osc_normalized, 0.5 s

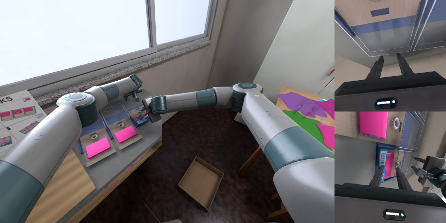R 723 32 49, 63 32 -71, 63 32 70, 42. L 944 143 35, 58 29 -76, -45 89 0, 49. Base. Head -9 40. Camera 141 -14 558, 75 -12 -65, -16 -99 0

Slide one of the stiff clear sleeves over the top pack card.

[0.000, 0.000, 0.000, 0.000, 0.000, 0.000, 0.33, -0.107, -0.055, -0.017, -0.102, 0.187, -0.003, 0.23, 0.000, 0.000, 0.000, 0.000, 0.000]
